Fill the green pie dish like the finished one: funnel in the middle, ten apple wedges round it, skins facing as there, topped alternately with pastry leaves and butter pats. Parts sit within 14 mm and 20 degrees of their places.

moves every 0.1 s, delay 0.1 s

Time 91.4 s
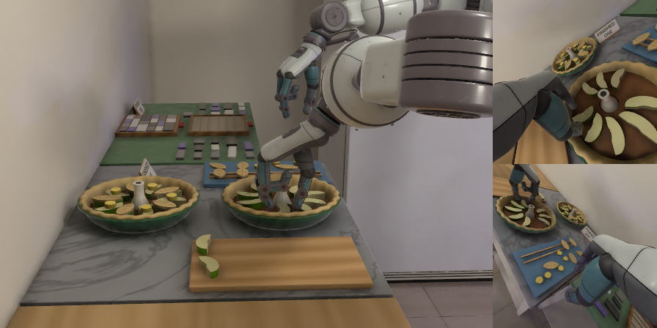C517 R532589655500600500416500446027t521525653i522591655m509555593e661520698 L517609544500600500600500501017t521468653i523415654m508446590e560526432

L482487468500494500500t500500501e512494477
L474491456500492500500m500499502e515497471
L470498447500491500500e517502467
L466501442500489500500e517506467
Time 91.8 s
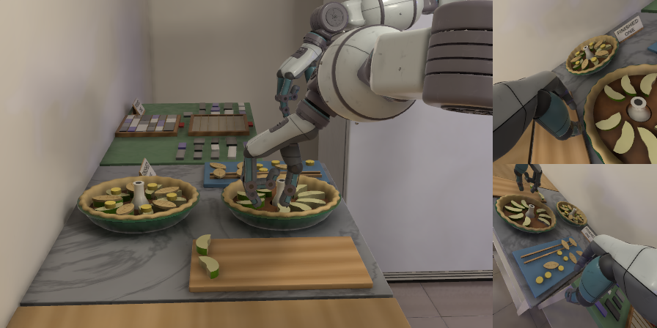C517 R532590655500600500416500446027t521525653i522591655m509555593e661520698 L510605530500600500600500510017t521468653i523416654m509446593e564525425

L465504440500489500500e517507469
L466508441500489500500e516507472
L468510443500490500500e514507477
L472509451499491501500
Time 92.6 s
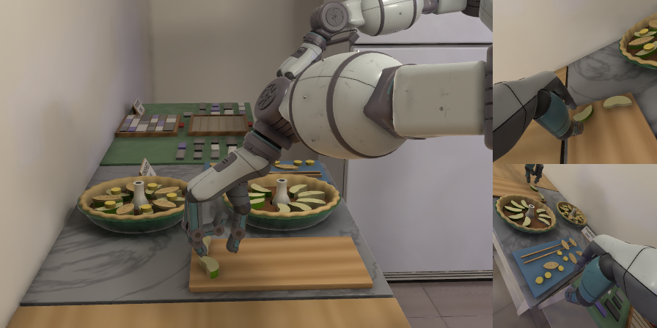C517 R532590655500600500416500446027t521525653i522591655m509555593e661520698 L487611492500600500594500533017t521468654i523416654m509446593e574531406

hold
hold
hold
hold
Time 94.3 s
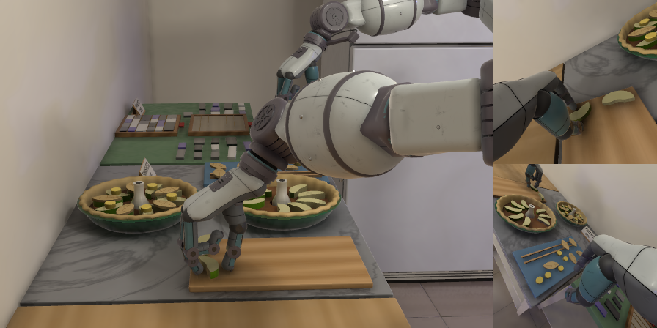C517 R532590655500600500416500446027t521525653i522591655m509555593e661520698 L485618491500600500595500530015t521466653i523416655m509446593e574535405

Lt500496500i501505500
Lt500495500i501508500
Lt500495500i501508500
Lt500498500i501505500
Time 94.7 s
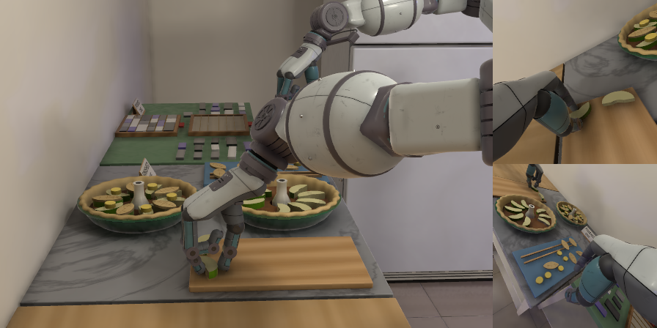C517 R532590655500600500416500446027t521525653i522591655m509555593e661520698 L485618492499600500595501530007t521461654i523421656m509446593e574535406

L500501500t500497499i501506498m500500499
L500499500t500494498i501508497m500500496
L501495501t501493498
L502491505500503500500t501491498i501508498m500500496
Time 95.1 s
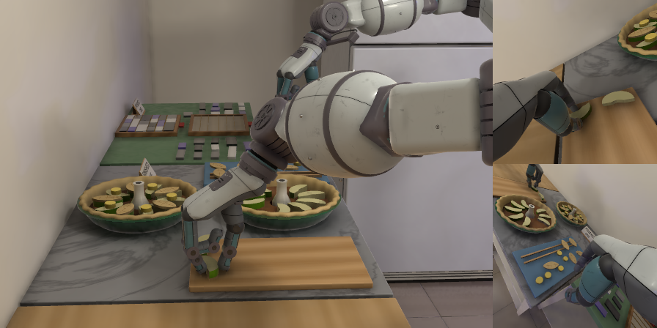C517 R532590655500600500416500446027t521525653i522591655m509555593e661520698 L485617492500600500595501530006t521461654i523423655m509446590e574535406

L504488511500506500500t501492498m500500496
L508487522500511499500m500500496e499492504
L512487533500516499500e497490507
L516487546500522500500m500500496e494491511
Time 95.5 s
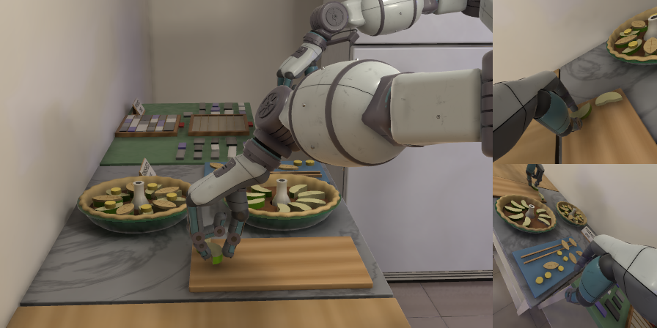C517 R532590655500600500416500446027t521525653i522591655m509555593e661520698 L488612500500600500599500516006t521460653i523423655m509446585e573532407

L521488555500527500500e493493512
L522488561501530500500e491493515
L523490563501531500500m500499498e489497517
L522492563501531500500e487498521
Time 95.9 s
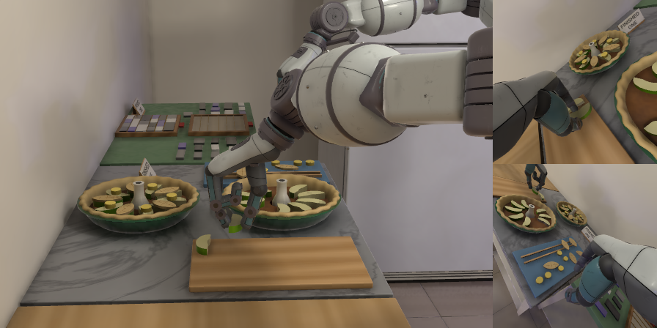C517 R532590655500600500416500446027t521525653i522591655m509555593e660520698 L496608520500600499598500483006t521460653i523423655m509445582e571529411

L522496560501530499500e486500523
L519499552501526499500e487503521
L515500542501521500500e489503518
L510503528501515500500e492504513
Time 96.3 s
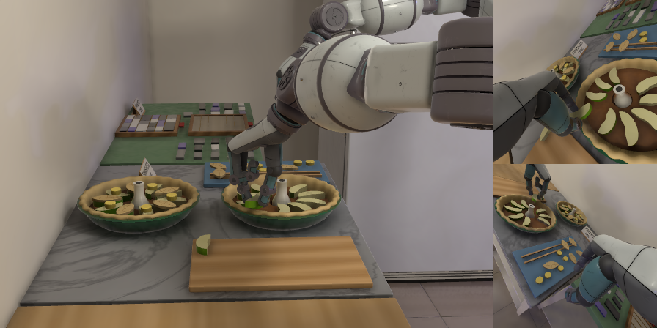C517 R532590655500600500416500446027t521525653i522591655m509555593e661520698 L505607542500600499585500447006t521460653i523423655m509444581e565529420

L506503518501509500500
L503504508501504499500
hold
hold
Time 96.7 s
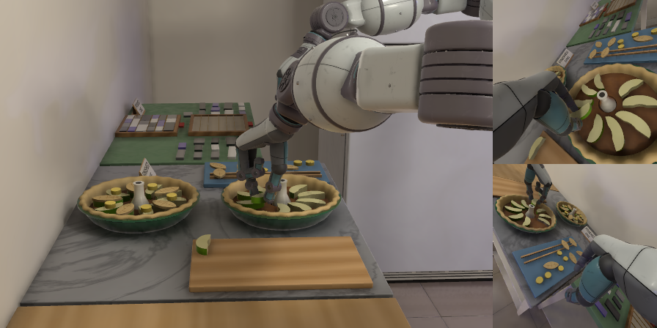C517 R532590655500600500416500446027t521525653i522591655m509555593e660520698 L507608549500600499578499437006t521460653i523423655m509444581e563530425

hold
hold
L500505500
L499510500500499500500
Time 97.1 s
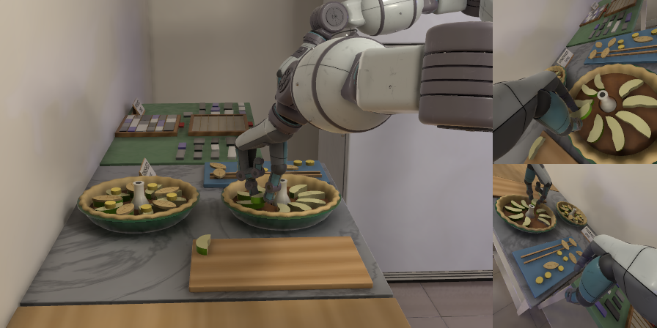C517 R532590655500600500416500446027t521525653i522591655m509555593e660520698 L507608549500600500578500437006t521460653i523423655m509444581e563530424

L499515500500497500500
L499515499501496501500
L501513499501497501500
L500509499500498500500e499502501
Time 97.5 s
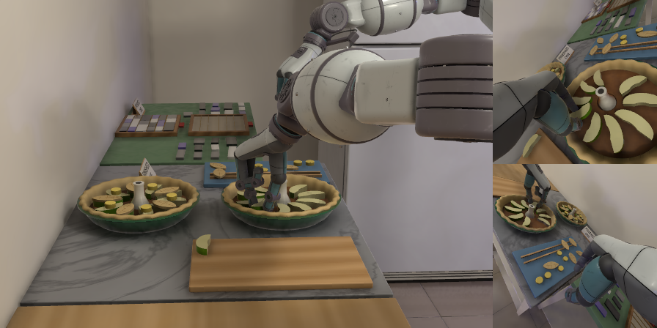C517 R532590655500600500416500446027t521525653i522591655m509555593e660520698 L507614549500600500580500440006t521460653i523423655m509444581e562533425

L500504500500499500500
hold
hold
hold
L500500500t501496499i500504499
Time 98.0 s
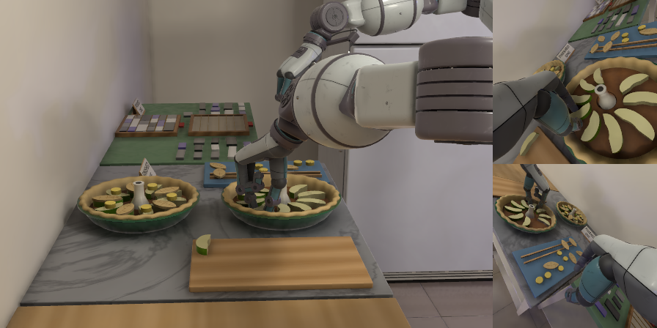C517 R532590655500600500416500446027t521525653i522591655m509555593e661520698 L507615548500600501581501441006t521460653i523423655m509444581e562534425

Lt500501500i500501500
Li500499500
hold
L500500500t500501500i500499500
Li500499500
Lt500505500i499495500m500500501
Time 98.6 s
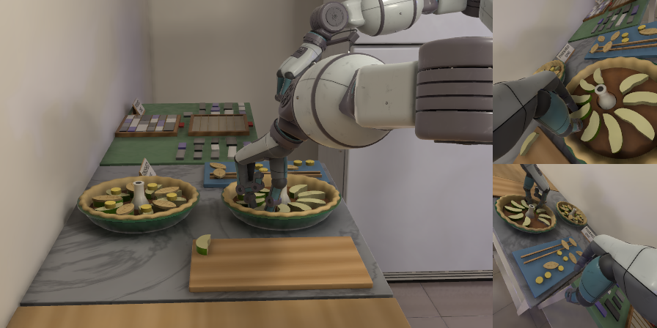C517 R532590655500600500416500446027t521525653i522591655m509555593e661520698 L507615548500600500581501441009t521463654i523422655m509444581e562534425

L500499500t500506499i499493499m500501506
L500494500i499495499m500500505
L500489499t501502500i500498500m500499505
L497483496500498500500m500499504
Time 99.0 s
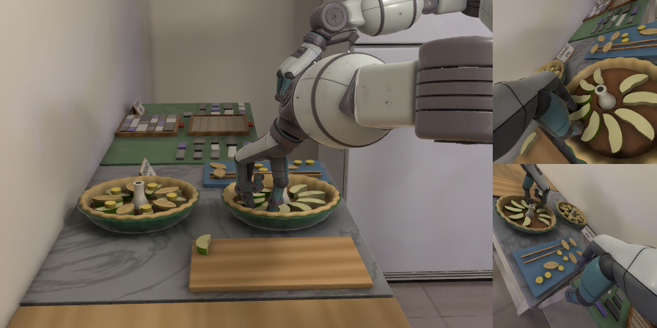C517 R532590655500600500416500446027t521525653i522591655m509555593e661520698 L507614549500600500581501441018t521468653i523415655m509445586e562533424

L494481492500496500500i500501500m500500503
L487482485500493500500m500500503e506488493
L481487477500490500500e507490491
L473494468500486500500m500500502e507495489
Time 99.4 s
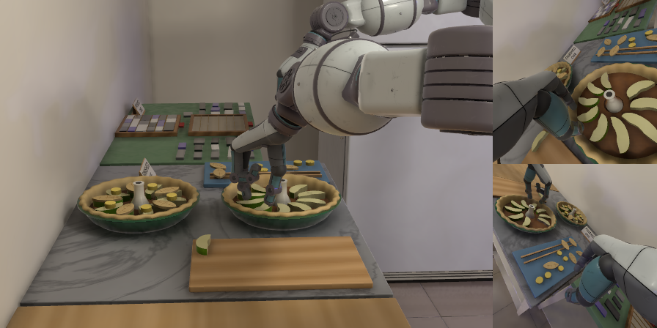C517 R532590655500600500416500446027t521525653i522591655m509555593e661520698 L503607544499600500585501447018t522468653i523416655m509445590e565529422

L469502461500483499500e507501487
L466504458500481500500m500501502e506501489
L467508458499481500500
L471508464499484500500
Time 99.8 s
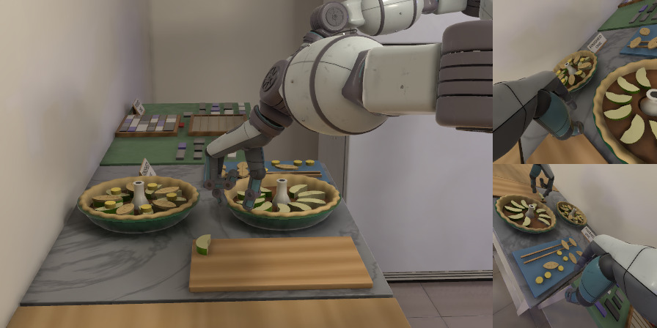C517 R532590655500600500416500446027t521525653i522591655m509555593e661520698 L491607529500600501595500468017t522468653i523416655m509445592e567530417

L476509471499487500500
L484509480499491501500
L490507488500494501500
L496504494
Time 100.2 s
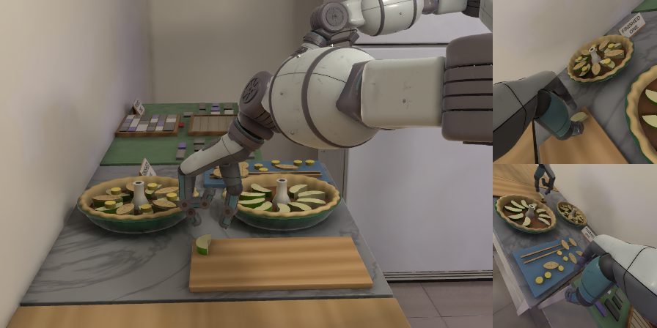C517 R532590655500600500416500446027t521525653i522591655m509555593e661520698 L482610518500600500599500484017t522468653i523416655m509446592e567533416

hold
L500500500
hold
hold
Rt500499500i500502500
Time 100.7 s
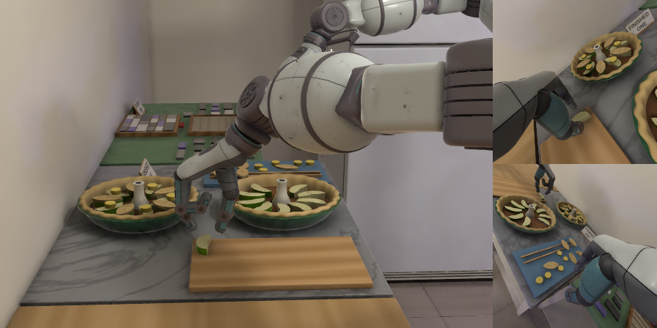C517 R532590655500600500416500446027t521525653i522591655m509555593e661520698 L481611517500600501599500486017t522468653i523416655m509446592e567533416

Rt500491502i499511502
Rt500477502i499524501
Rt500469500i500532498
Rt501472497i501525496
hold
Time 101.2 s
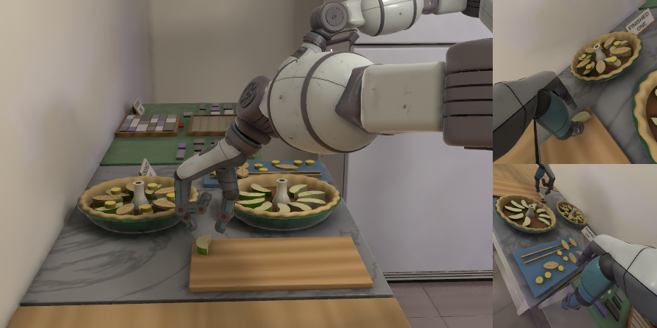C517 R532590655500600500416500446062t521503655i521616656m509555593e661520698 L481611517500600501599500486017t522468653i523416655m509446592e567533416

Rt500492498
Ri500504499
hold
hold
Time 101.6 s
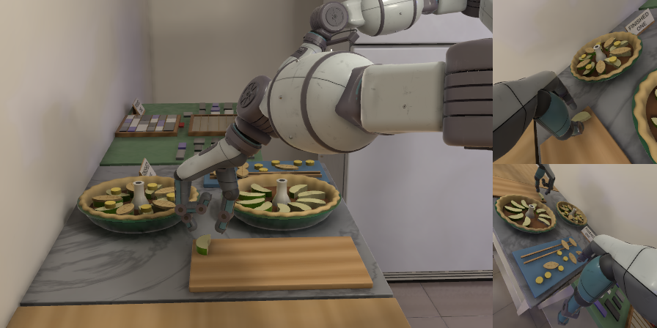C517 R532590655500600500416500446084t522486652i522627654m509555593e661520698 L481611517500600501599500486017t522468653i523416655m509446592e567533416

Rt500504501i500494501 L499505502499500500500e497500505
Rt500508502i500490502 L497510505e495501508
Rt500510501i500489501 L496515507e494503509
Rt500511500i500490500 L497516506e494507508
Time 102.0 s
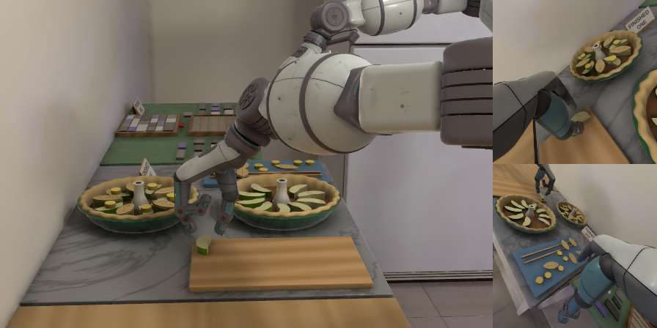C517 R532590655500600500416500446076t522492653i522620655m509555593e661520698 L481613518500600500599500486017t522468653i523416655m509446592e566534418

Rt500510500i500490500 L498513503
Rt500510500i500491500 L499508501
Rt500510500i500490496 L500504500
Rt500510498i500490491
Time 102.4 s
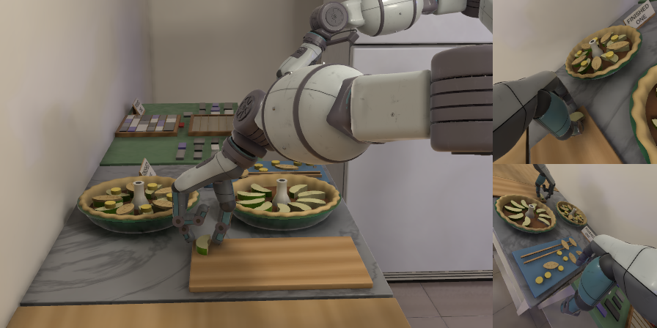C517 R532590655500600500416500446056t522505653i522607655m509555593e661520698 L480618520500600500599500486017t522468653i523416655m509446592e565536419

Rt500510491i501490486 L500501500
Rt502511485i503491485
Rt502509483i502491490
Rt501505489i501497495 Lt500499500
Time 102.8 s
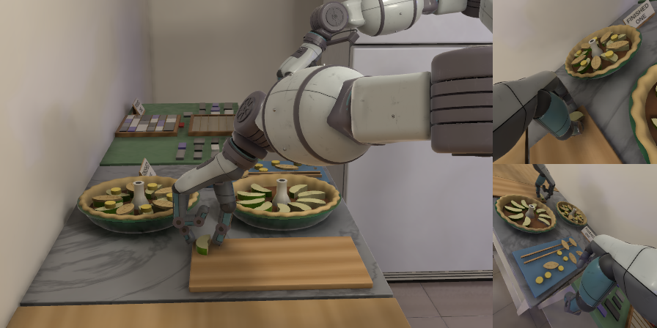C517 R532590655500600500416500446033t523520642i524592637m509555593e661520698 L480618520500600500599500486017t522468653i523416655m509446592e565536419

Rt500505494i500498499
R500500500t500504498i500499500
Lt499500500
Rt500500501
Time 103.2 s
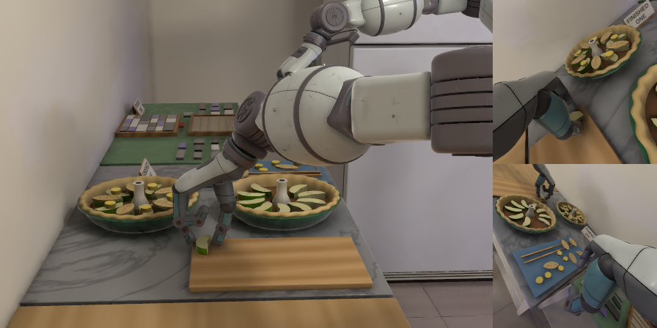C517 R532590655500600500416500446026t524526633i525589635m509555593e661520698 L480618520500600500599500486017t522468653i523416655m509446592e565536419

R500500500t500501500
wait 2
Lt500496500i500503500
R500500500 L500500500t500495500i500505500
Lt500495500
Lt500495500i500505500
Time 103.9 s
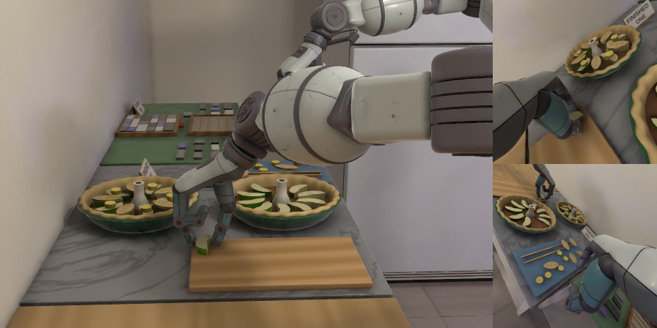C517 R532590655500600500416500446024t524528633i525589635m509555593e661520698 L480618520500600500599500486012t521464653i523419655m509446592e565536419

Lt500495500i500501500
Lt500495500
Lt500495500
L500499500t500494500
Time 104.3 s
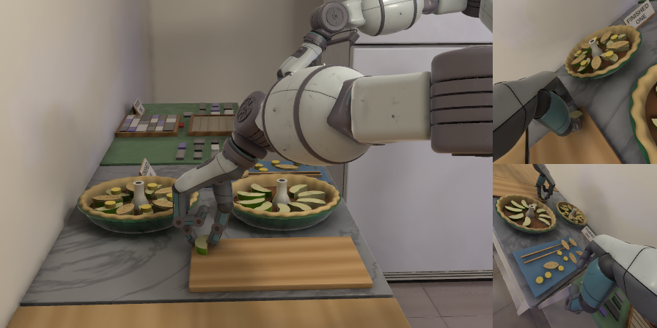C517 R532590655500600500416500446024t524528633i525589635m509555593e661520698 L480618520500600500599500486007t521460654i523420655m509446592e565536419

R500500500 L499496500t500498499i500503499
L500491501t501496498i501507498m500500499
L502486505t501497499m500501496
L506482511i501504499
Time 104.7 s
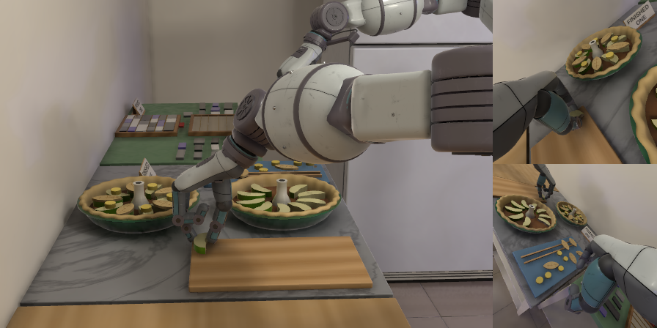C517 R532590655500600500416500446024t524528633i525589635m509555593e661520698 L480616520500600500599500486004t521458653i523421655m509446592e565534419

L512480521m500500496e497485512
L517479532499499500500t500496499m500500497
L524477545499498500500m500499497
L529478552e488483533
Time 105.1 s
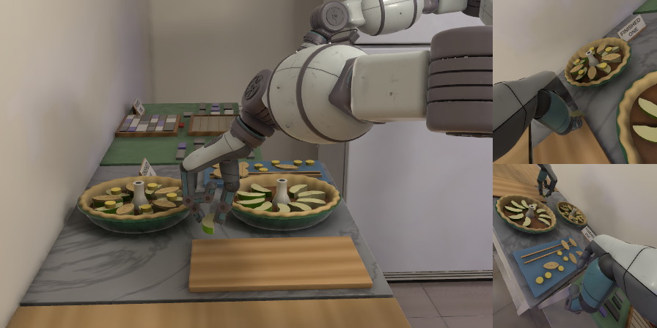C517 R532589655500600500416500446024t524528633i525589635m509555593e661520698 L485608529499600499599501487004t521458654i524422655m509446587e563529426

L532479558500498499500e487481540
L532481559500497500500e487482544
L533486560500497500500t501495498i500504499m500500499e487487547
L532489560500498500500i500505499m500500498e488489550
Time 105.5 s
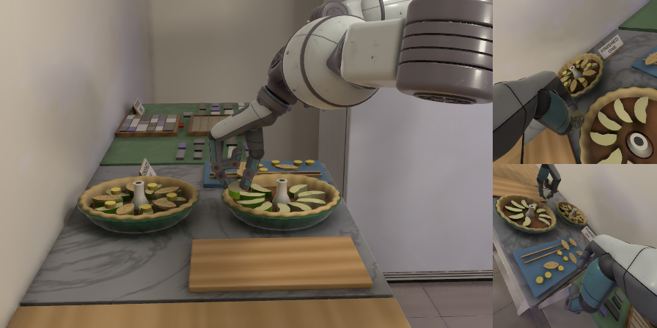C517 R532590655500600500416500446024t524528633i525589635m509555593e661520698 L498600552500600499600500490005t521458653i524422655m509445586e558522443

L532495559500498499500t501494498m500500498e489492551
L531502556500498499500i501506499m500500497e490497551
L527513548500498500500e491504547
L521522539m500500498e492511540
